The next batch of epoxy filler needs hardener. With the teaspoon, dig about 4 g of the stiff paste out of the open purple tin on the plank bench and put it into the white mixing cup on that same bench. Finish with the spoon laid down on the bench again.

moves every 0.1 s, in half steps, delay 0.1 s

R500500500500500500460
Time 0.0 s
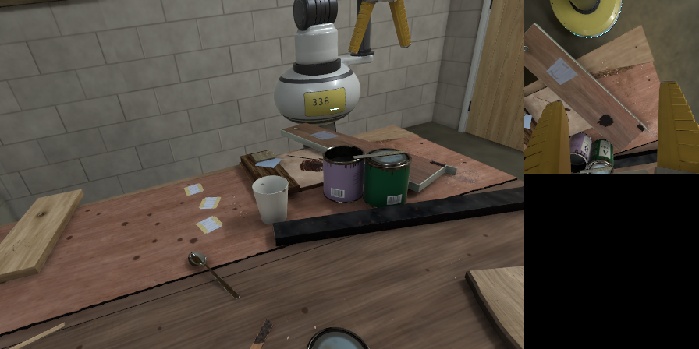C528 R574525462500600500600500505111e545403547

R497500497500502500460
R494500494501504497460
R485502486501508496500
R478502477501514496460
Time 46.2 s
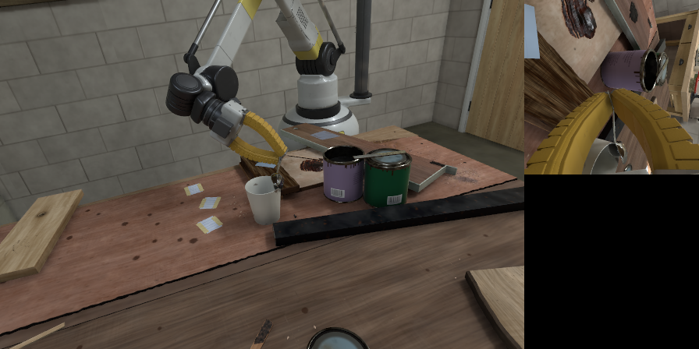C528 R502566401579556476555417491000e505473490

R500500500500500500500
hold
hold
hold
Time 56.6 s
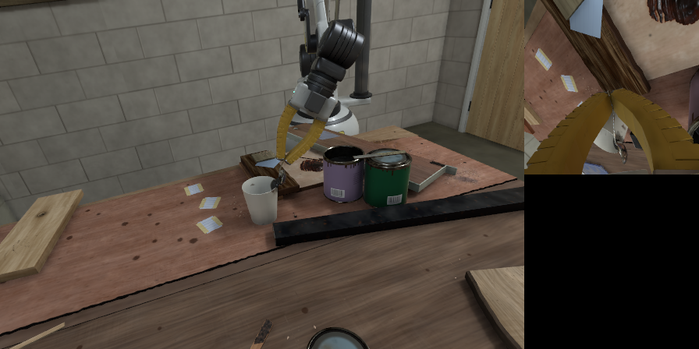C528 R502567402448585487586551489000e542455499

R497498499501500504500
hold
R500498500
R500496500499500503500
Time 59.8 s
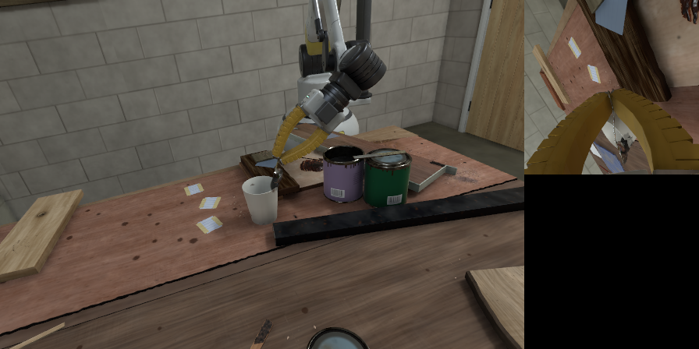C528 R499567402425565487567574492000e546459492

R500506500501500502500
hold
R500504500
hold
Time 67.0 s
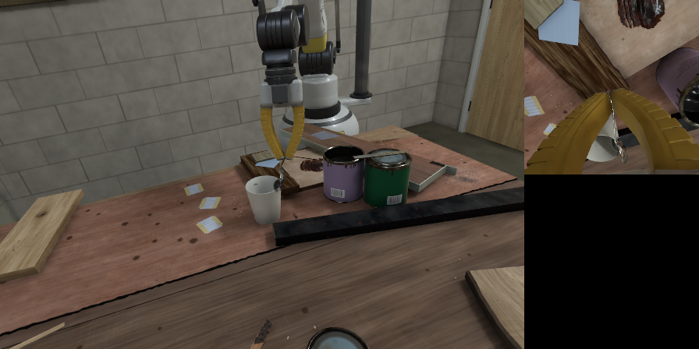C528 R503566402498599483599500487000e533454504

R498500501501500489500
R498500501499500490500
R498500501498500488500
R498498501498500488500
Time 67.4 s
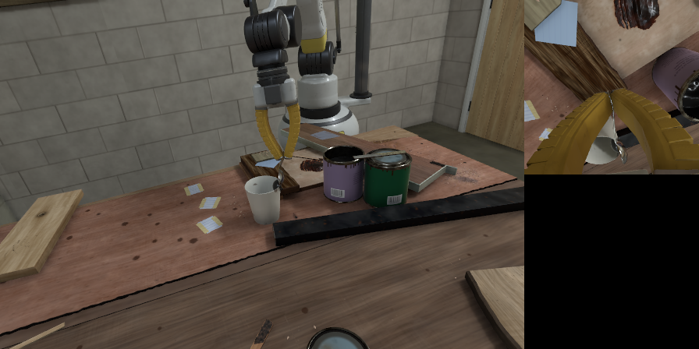C528 R503566402506598483599492488000e531454504

R498498501499500490500
R500500500
R500500500499500498500
hold
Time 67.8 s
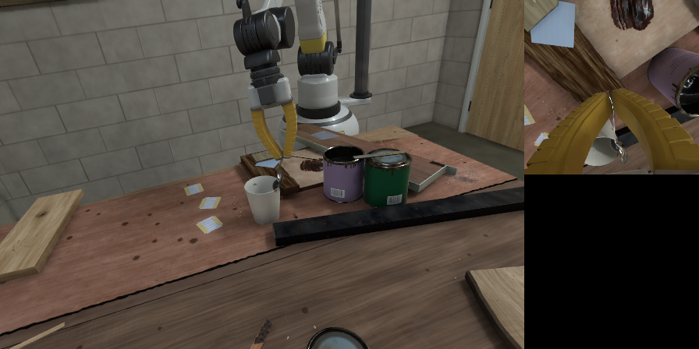C528 R503566402512598483598486488000e530454504

hold
hold
hold
hold
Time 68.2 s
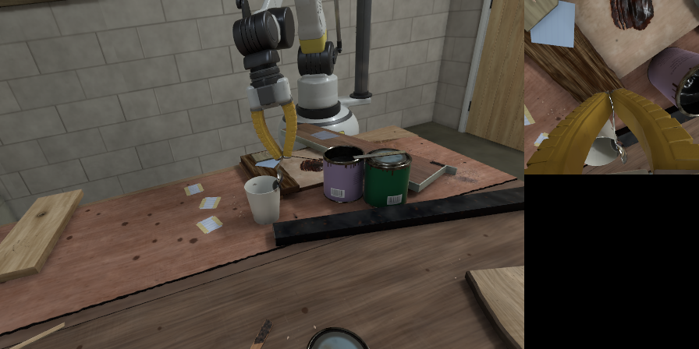C528 R502566402512598483598486488000e530454504

hold
hold
hold
R500500500499500498500
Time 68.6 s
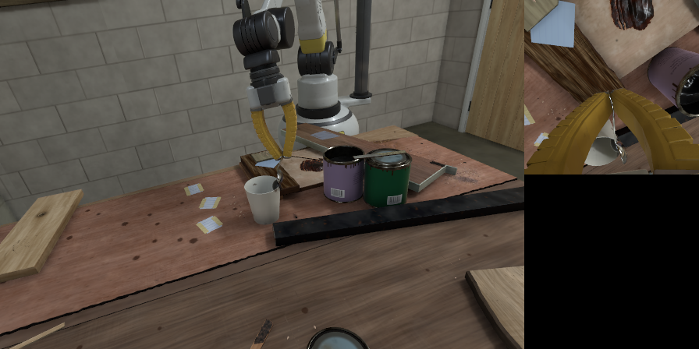C528 R502566402512598483598486488000e530454504

R499498498501500496500
R497498499500500494500
R497498499500500494500
R498498501498500494500
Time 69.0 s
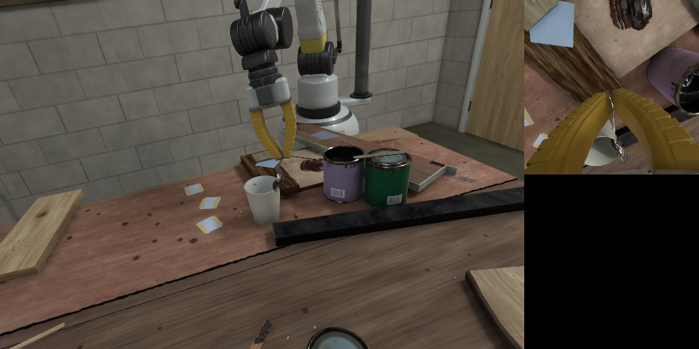C528 R502566402515597483598483488000e529455503

R498500501498500494500
R498500501500500494500
R498500501500500494500
R498498501500500494500
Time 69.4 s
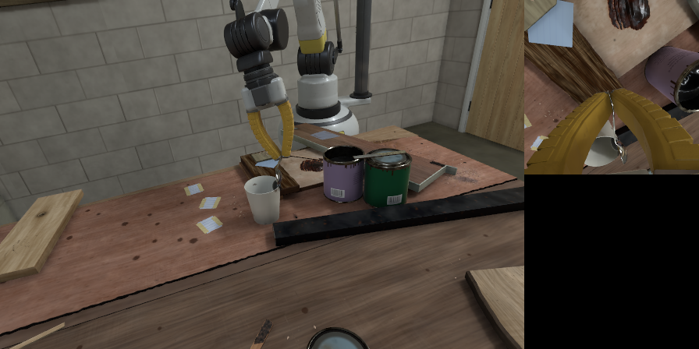C528 R502566402519597482597479488000e528455503

R498500501500500492500
R498500501500500492500
R498500501498500492500
R498498501498500494500
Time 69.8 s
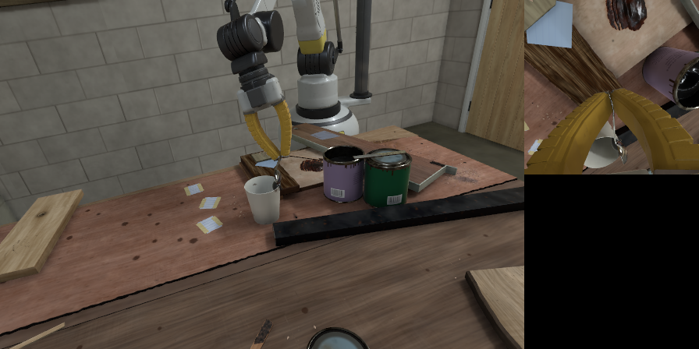C528 R501566402524595482596474488000e526456502

R497500499500500494500
R497500499500500494500
R498500501500500494500
R498500501500500494500
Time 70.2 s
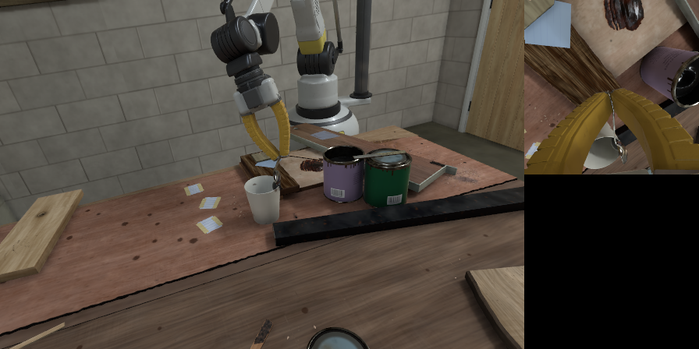C528 R501566402528594481595470488000e525457501

R498500501500500492500
R498500501
R496498501498500494500
R497500499498500494500
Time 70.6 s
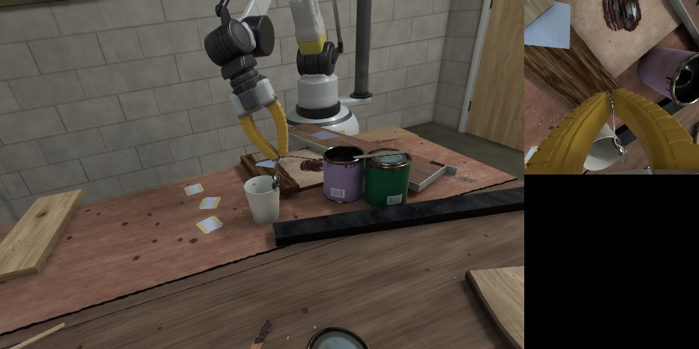C528 R501566402532593481593466488000e524457501

R497500499500500494500
hold
hold
hold
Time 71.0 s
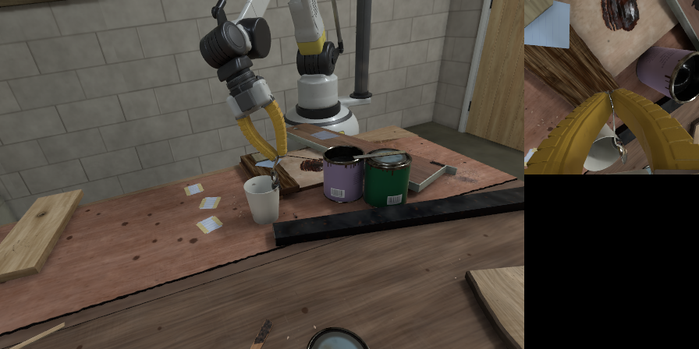C528 R500565402535592481592462488000e523458500

hold
hold
hold
hold
